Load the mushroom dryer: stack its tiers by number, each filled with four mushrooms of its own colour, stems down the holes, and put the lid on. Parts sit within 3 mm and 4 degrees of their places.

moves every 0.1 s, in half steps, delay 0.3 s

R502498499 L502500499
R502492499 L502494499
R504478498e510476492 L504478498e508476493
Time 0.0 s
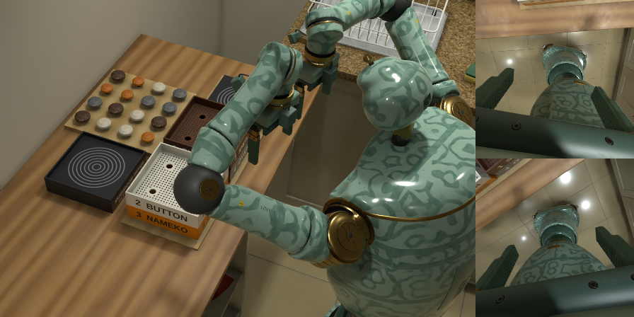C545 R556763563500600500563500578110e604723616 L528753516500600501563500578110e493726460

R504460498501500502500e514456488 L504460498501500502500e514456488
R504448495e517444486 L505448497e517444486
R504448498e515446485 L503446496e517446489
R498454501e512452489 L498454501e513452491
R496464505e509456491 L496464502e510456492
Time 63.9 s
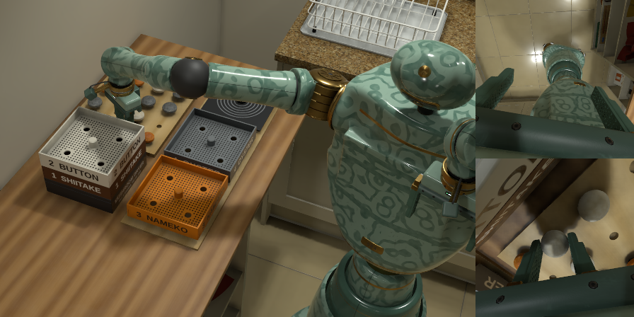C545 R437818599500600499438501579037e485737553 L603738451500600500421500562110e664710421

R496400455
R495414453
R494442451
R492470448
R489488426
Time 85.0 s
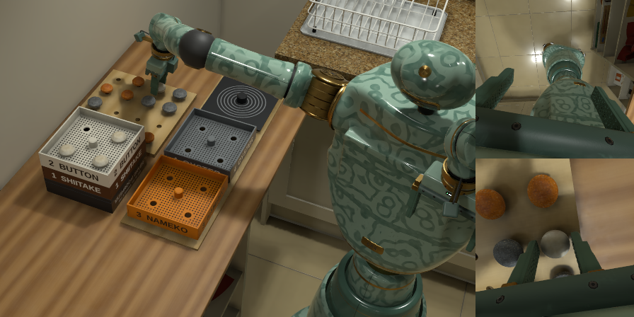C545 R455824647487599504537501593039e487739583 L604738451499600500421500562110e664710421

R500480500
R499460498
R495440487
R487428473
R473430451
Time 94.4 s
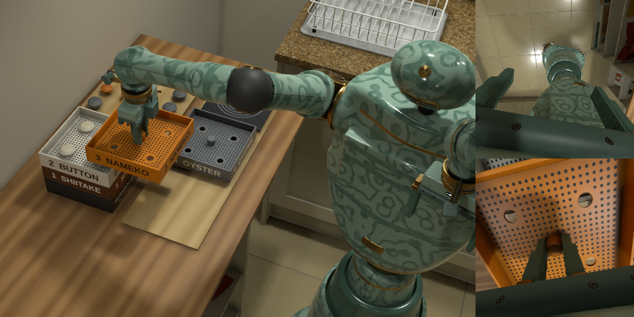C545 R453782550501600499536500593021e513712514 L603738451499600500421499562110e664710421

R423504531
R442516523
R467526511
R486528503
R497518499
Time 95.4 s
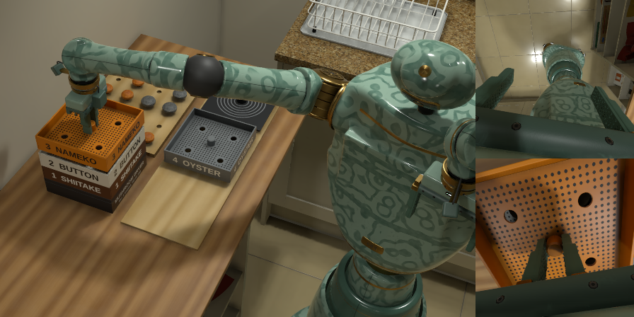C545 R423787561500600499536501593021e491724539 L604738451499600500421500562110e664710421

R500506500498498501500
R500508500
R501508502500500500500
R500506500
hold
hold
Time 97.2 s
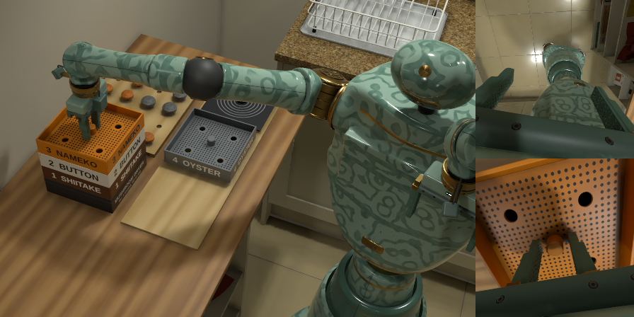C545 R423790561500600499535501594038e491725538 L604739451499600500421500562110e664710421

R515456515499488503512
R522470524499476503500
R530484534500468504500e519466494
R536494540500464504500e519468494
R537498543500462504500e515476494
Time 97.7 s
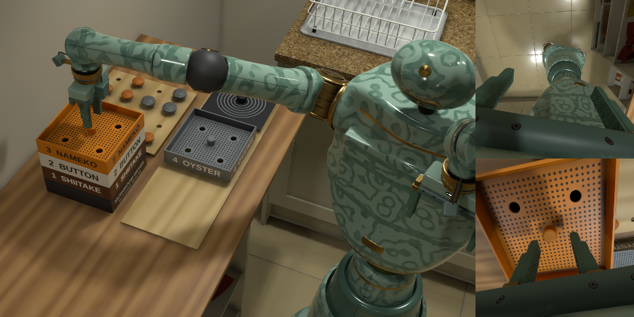C545 R425780563499600498530502595050e493720539 L604739451499600500421500562110e664710421

R537500543500460504500e511482496
R536500542498460505500e513480499
R538500541500462504500e513480502
R538498541500462504500
R539500542500460504500
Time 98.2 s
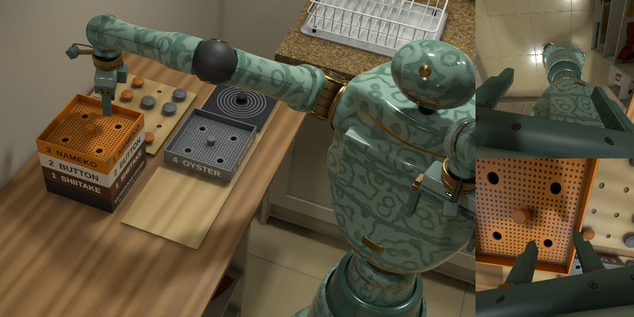C545 R434779573494600497496503600050e497713537 L604739451500600500421500562110e664710421

R536502542500462504500
R536506540500462504500
R534514536500464504500
R524534528500476504500
R517560518499484503500
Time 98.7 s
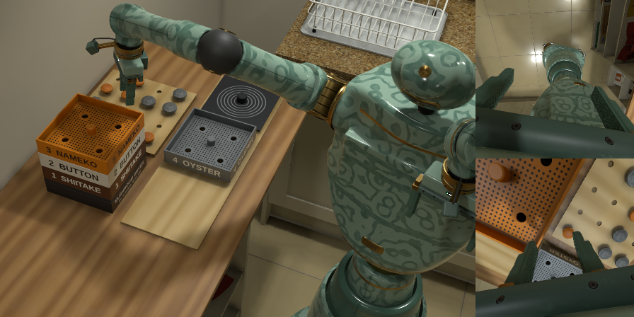C545 R444780584491599494462502593050e500708539 L604738451499600500421500562110e664710421

R512586514501488502500e476530511
R513604516501486502500
R513608516501486502500
R513600516501488502500
R510578510499490503500
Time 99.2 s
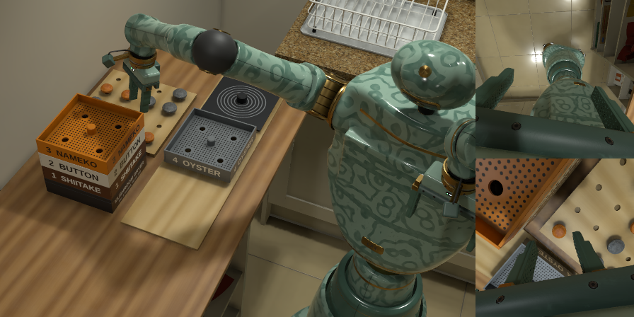C545 R449795590489599492445501584050e497711542 L604738451499600500421500562110e664710421

R507552505
R504524503500498500500
hold
R500500500
hold
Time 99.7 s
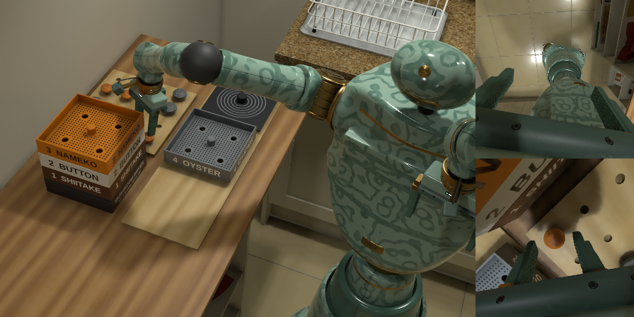C545 R452815592489599490438501579050e490722546 L604738451499600500421500562110e664710421

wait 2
R504514500
R509530500
R507540501
R503536501
R500522500
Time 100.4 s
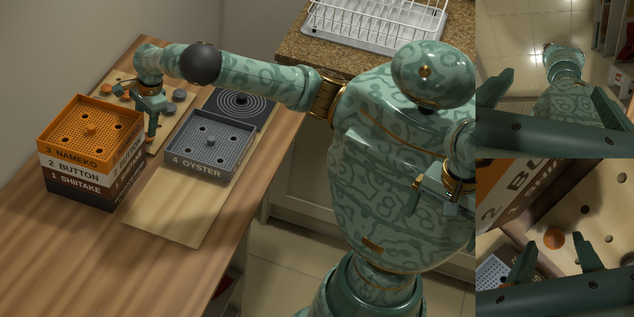C545 R452817592489599490438501579050e490723546 L604738451499600500421500562110e664710421

hold
hold
R503498501500498500481
hold
R500498500500500500500
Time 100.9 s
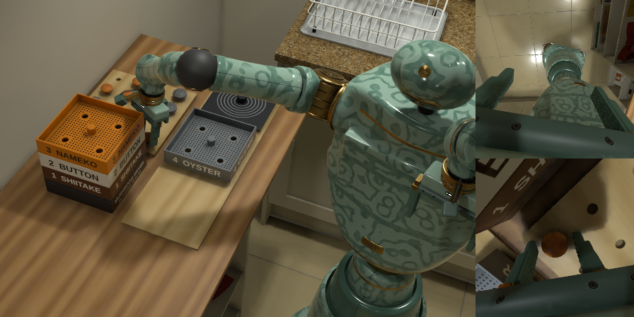C545 R453824592489599490438501579050e488727547 L604738451499600500421500562110e664710421

hold
R500496500
R500480500e505484502
R500456500
R500424496
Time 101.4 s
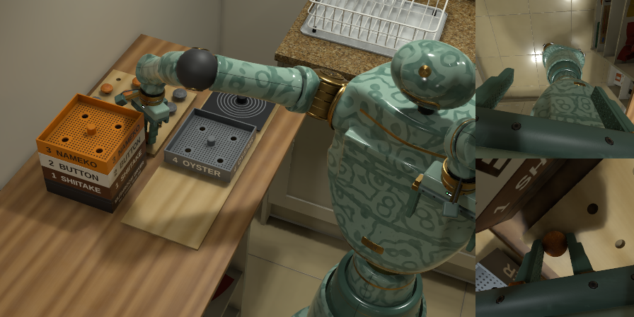C545 R453824592489599490438501578033e488727547 L604738451499600500421500562110e664710421

R498400492
R493388483
R490384478
R488384474e541444482
R487388473e541448487
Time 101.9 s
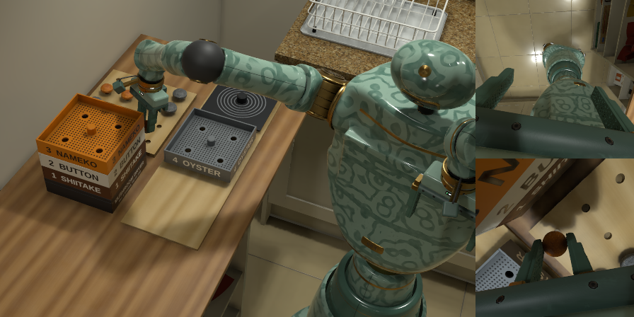C545 R452810592489599490438501578033e492718545 L604738451500600500421500562110e664710421

R485394469e537456489
R483408466e531466490
R483434464
R479460457
R467480436
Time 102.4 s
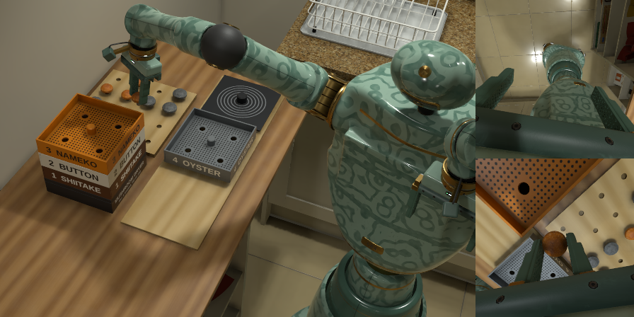C545 R449780585489599490438500578033e503705540 L604738451500600500421500562110e664710421

R457492414
R450502400
R448508396e494524472
R452516403e492524477
R458522416
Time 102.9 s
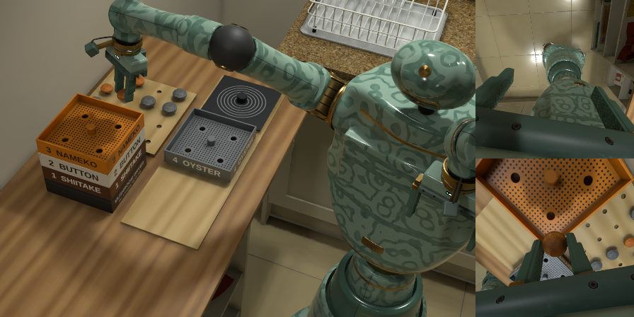C545 R442770570489599491438501578033e506704534 L604738451499600500421500562110e664710421

R470534441
R483544466
R493548488
R499544498
R501526502
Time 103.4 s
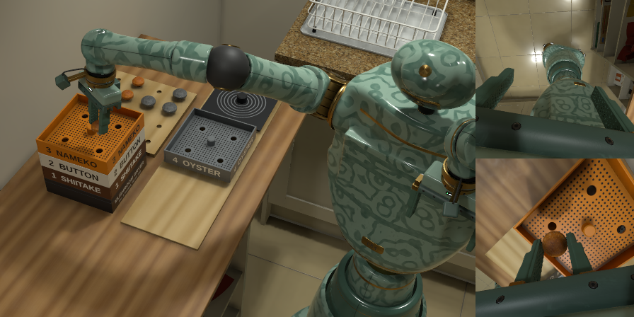C545 R430775547490599491438501578033e503711528 L604738451499600500421500562110e664710421

hold
hold
hold
R502502504
R504506503
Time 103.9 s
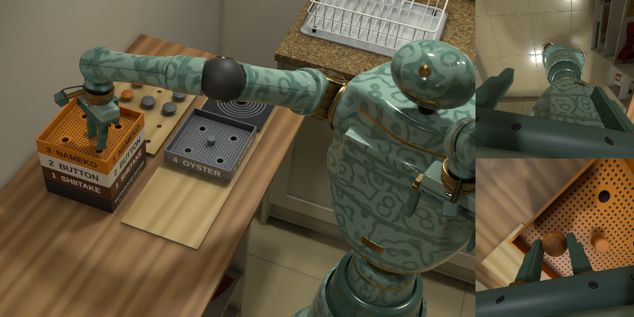C545 R429784545489599490438501578033e502715525 L604738451499600500421500562110e664710421

R503510501
R500514500
R501520502
R501522502
R500516500
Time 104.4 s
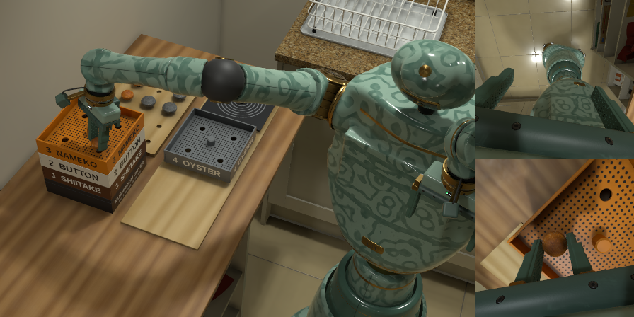C545 R430786545489599490438501578033e502716525 L604738451499600500421500562110e664710421

R500510500500500500509
hold
hold
hold
R501496502
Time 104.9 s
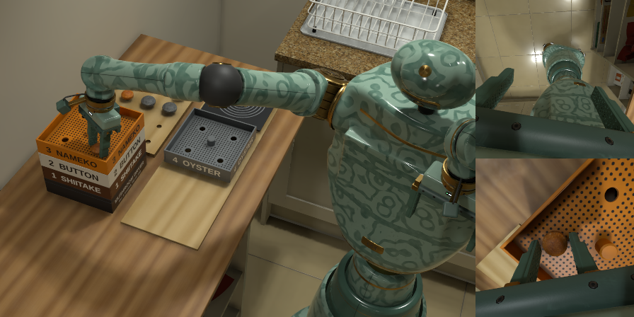C545 R430790545489599490438501578042e501718524 L604738451499600500421500562110e664710421

R501480502
R502462504500502500500
R502450512498504501500e510470515
R503450530499510503508e509468520
R503468560500518504500
R503486585498528505500
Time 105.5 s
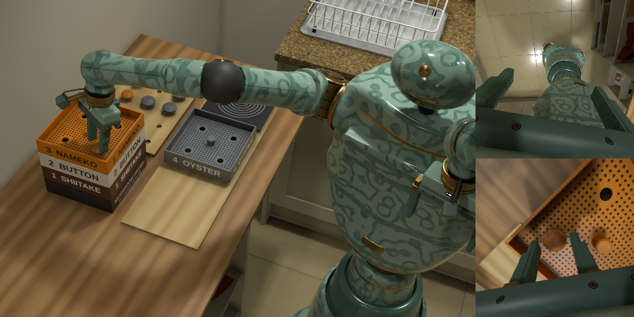C545 R430785546489599490438501579042e501717525 L603739451500600500421500562110e664710421

R504496603499534507500
R505498613499536507500
R506498615500538509500
R506498615499538510500
R505498605499534507500e486496549
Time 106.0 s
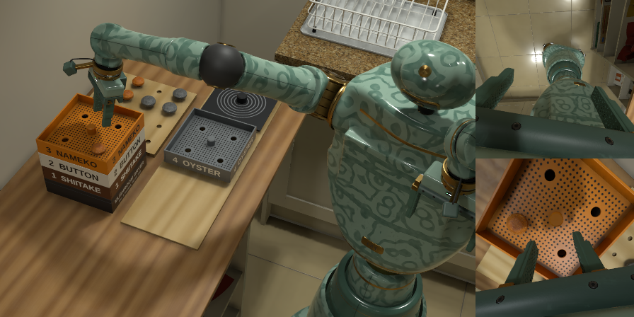C545 R430779565483598493457499590050e501712531 L603738451499600500421500562110e664710421

R506502595499530507500
R504512578501526506500
R504528566500522504500
R503548572500522504500
R504564582499526507500
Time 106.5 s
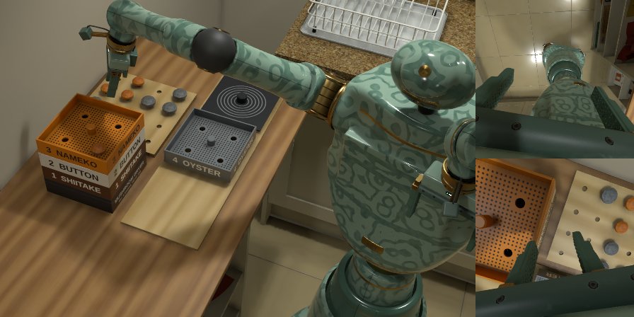C545 R432780593474597498487499599050e497711543 L604738451499600500421500562110e664710421

R503570589499528507500
R504572591499528507500
R505572588499528507500
R504572587499530507500
R505568584499528507500e485548565
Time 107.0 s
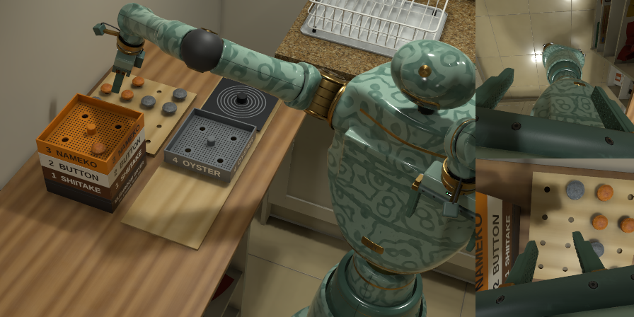C545 R432794613470595504510499600050e491719554 L604738451499600500421499562110e664710421

R504564578501524506500e492542561
R504550557500518504500
R503534535499512503500
R501516513501506502500
hold
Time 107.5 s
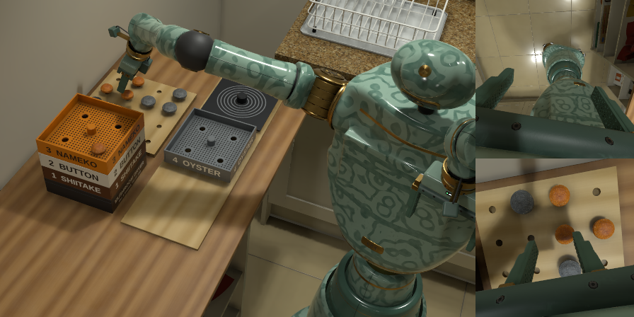C545 R433812635467594511533501594050e486731570 L604738451499600500421499562110e664710421

hold
hold
R496516500
R493532499
R496538500498500501500
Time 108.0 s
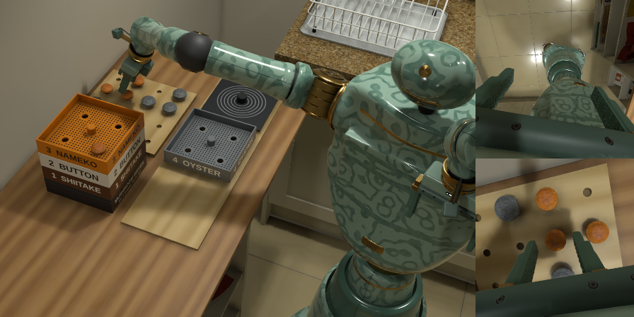C545 R434815637467593512537501593050e486735574 L604738451499600500421500562110e664710421

R498534501
R500520500
hold
hold
R500498500500500500481
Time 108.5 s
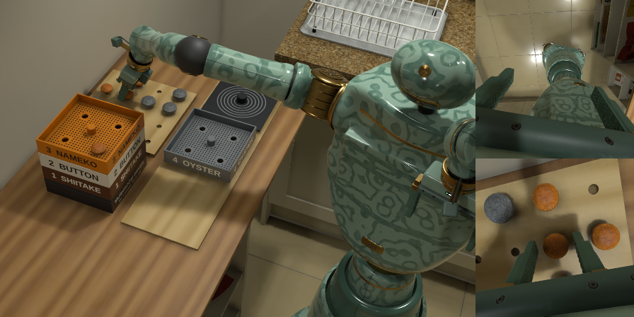C545 R432823638466593512537502593050e485739576 L604738451499600500421500562110e664710421

hold
hold
hold
R503496501
R503480501
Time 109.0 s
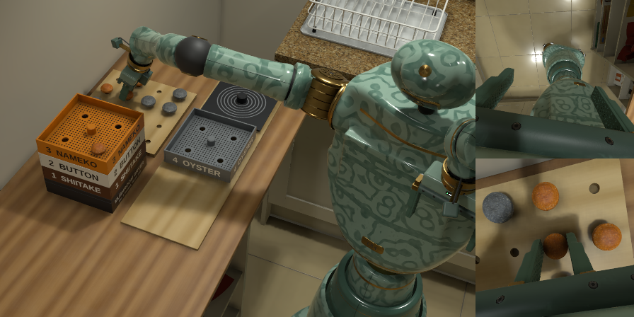C545 R432823637466593512537501593033e485740576 L604738451499600500421500562110e664710421

R501460497
R496436489
R491418475
R487414455
R481420435
R476426422e512456434
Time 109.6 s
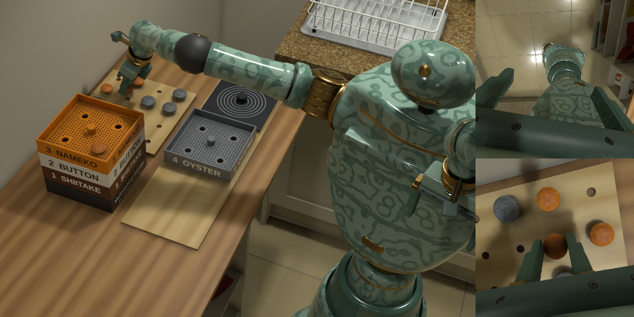C545 R432816637466593512537502593033e486735574 L604738451500600500421500562110e664710421

R474430416e515460435
R473430414e519464435
R475432413
R475432413
R474432416
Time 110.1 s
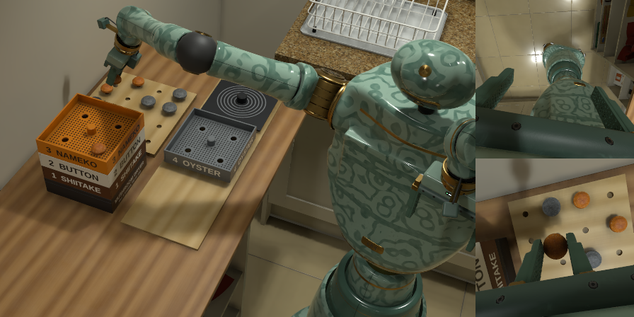C545 R427795620466593512537501593033e488724558 L604739451500600500421500562110e664710421

R477438426
R480450434500500500500
R482470442
R481486440
R477496424e509502470
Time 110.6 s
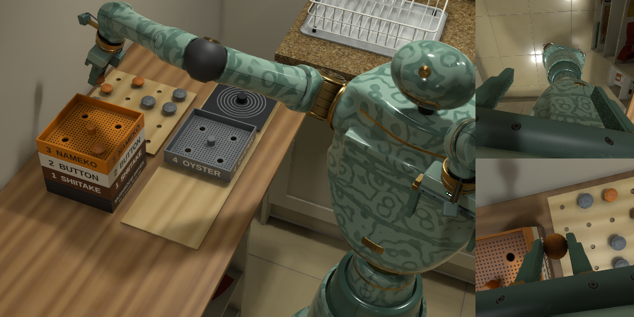C545 R420778598466593512537501593033e493718544 L604738451499600500421500562110e664710421

R470498404
R468498396
R470500396
R472502403
R476504419
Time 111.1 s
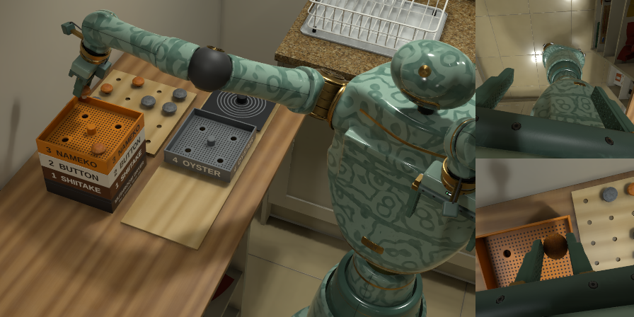C545 R414774579467593512537501593033e495718535 L604738451499600500421500562110e664710421

R483518448
R492536473
R497544490
R499540498
R501524502
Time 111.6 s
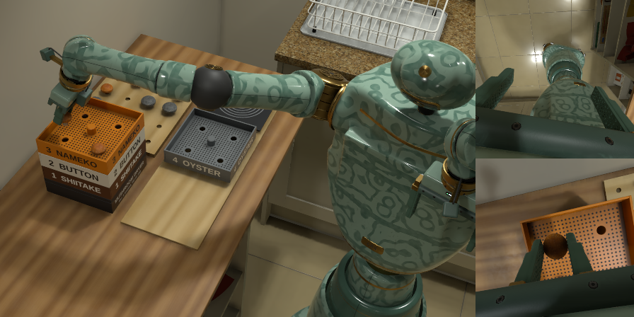C545 R408775556467594513537501593033e495724529 L604738451499600500421500562110e664710421

hold
hold
hold
R498502501
R496504500
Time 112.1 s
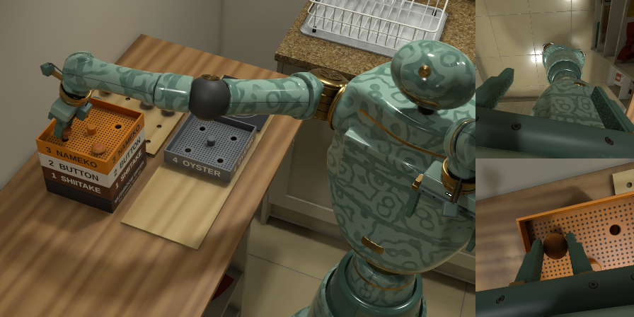C545 R407784555467594512537501593033e495729527 L604738451499600500421500562110e664710421

R498510501e498498505
R500514500e498502501
R501518502e499506498
R501522502
R501520502
R500512500500500500509
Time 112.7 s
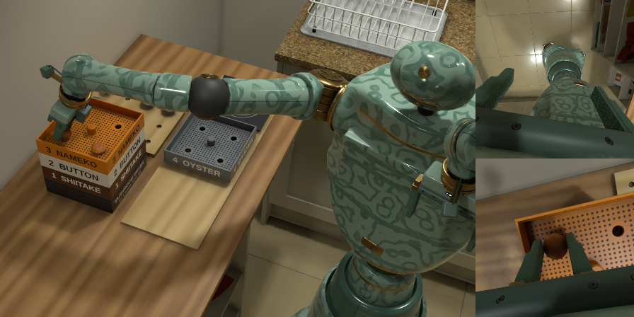C545 R407786555467594512537501593033e494729527 L604739451499600500421500562110e664710421

R500502500
R501496502
R501478502
R501462502
R503450501
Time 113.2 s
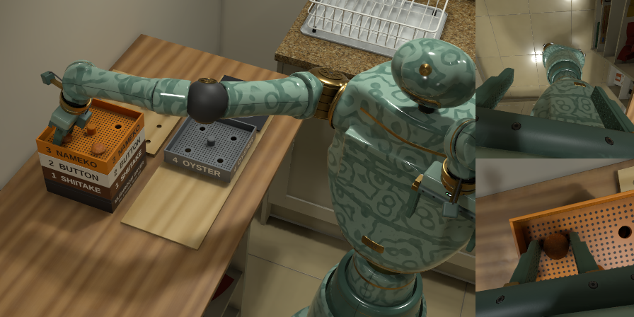C545 R407790555467594512537501593042e494731527 L603739450500600500421500562110e664709421

R502450504
R503466519
R505486538500500500508
R507498567501500502500
R511500590502500504500
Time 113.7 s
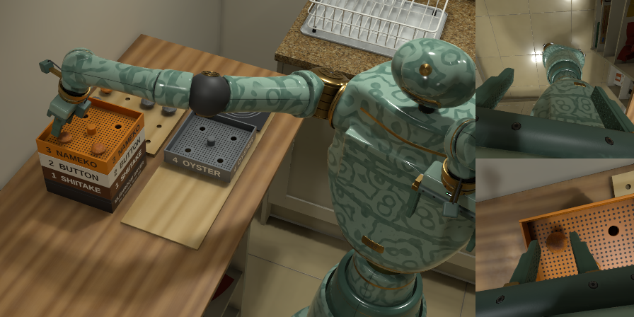C545 R407780555467593512537501593042e495727528 L604738451499600500421500562110e664709421

R513498607e492482543
R513498611502500504500
R513500611502500504500
R513498607502500504500
R513500602502500504500
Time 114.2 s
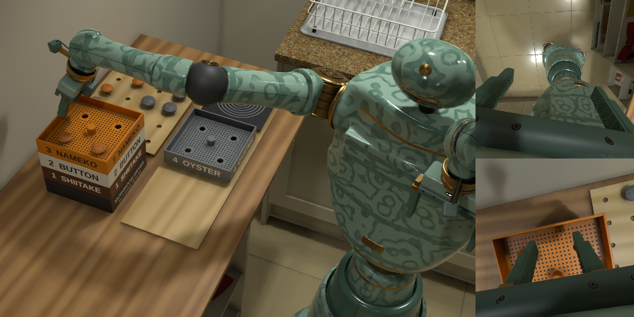C545 R409779573465593513537501593050e493724535 L604739451499600500421499562110e664710421

R511502590
R510516572502502504500
R507532562
R506550565502500504500
R510564577e488526552
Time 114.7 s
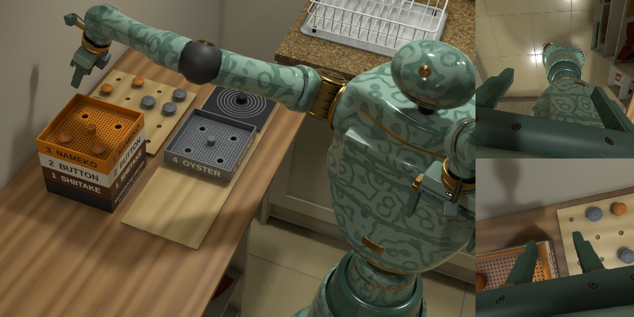C545 R412779600462592513536501593050e490722549 L604738451499600500421499562110e664710421

R511570583502500504500
R509570584
R509570584500500504500
R511570583
R509568579502500504500
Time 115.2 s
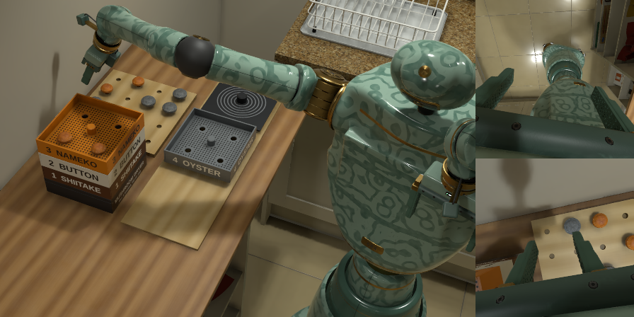C545 R414793619460591515537501593050e486729561 L604738451499600500421499562110e664710421

R508562573
R506548552
R506532531
R502514512499500503500
R502504504
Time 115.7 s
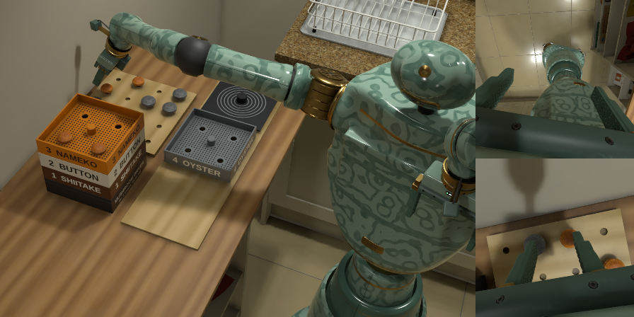C545 R416811640458589516537501593050e486742579 L604738451499600500421499562110e664710421

hold
hold
hold
hold
R500516500
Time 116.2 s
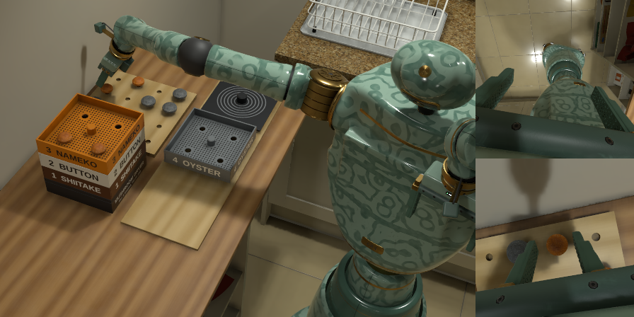C545 R417815644457589515537502593050e486745584 L604738451499600500421500562110e664710421

R500532500
R498538501502500499500
R498532501
R500520500
hold
hold
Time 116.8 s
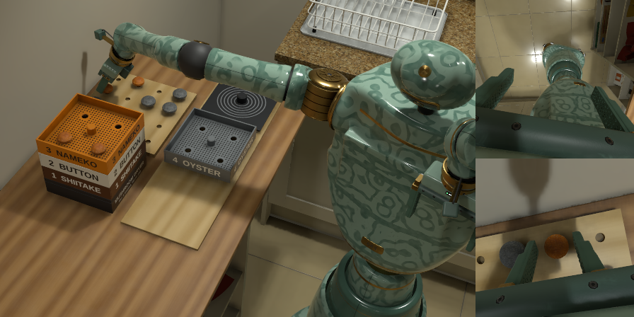C545 R416822644458589516537501593050e486749585 L603738451499600500421500562110e664710421

R503498501500500500481
hold
hold
hold
R500496500
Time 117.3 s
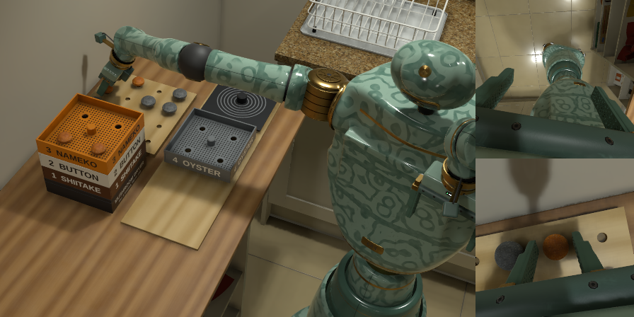C545 R416823644458589516537501593035e487751585 L604738451499600500421500562110e664710421

R500480500
R501458497
R505432484e496448472 Le500500500
R510418467e496428452
R515416444e495426428
R520424425e500426409
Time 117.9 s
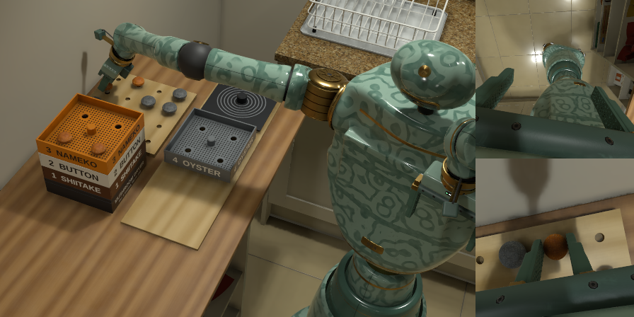C545 R416819644458589516537501593033e486748584 L603738451500600500421500562110e664710421

R524432411
R528434405
R529438402499500498500
R528438400
R528440400
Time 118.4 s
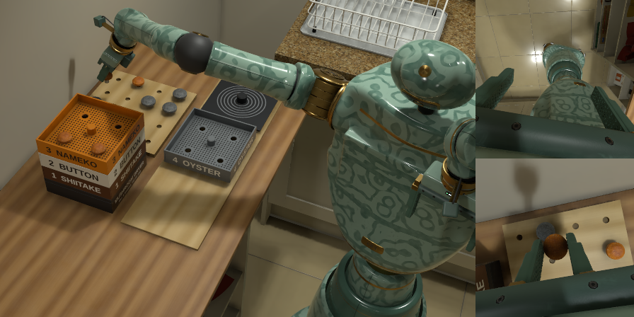C545 R420799628457589516537501593033e486729565 L603738451500600500421500562110e664710421

R529440400
R529440402
R526444406e551466426
R524460414
R522476420
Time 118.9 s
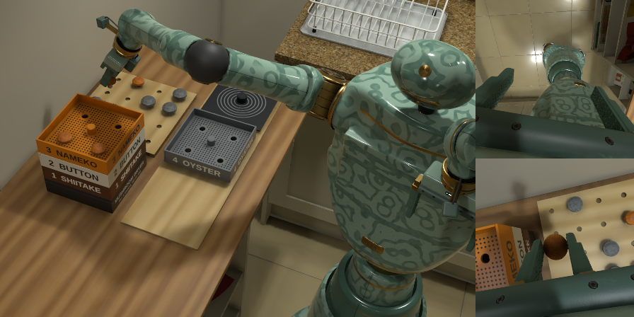C545 R428783603457589516537501593033e495716540 L604739451500600500421500562110e664710421

R524492414
R525504409
R521522422
R514536447
R508544473497500499500
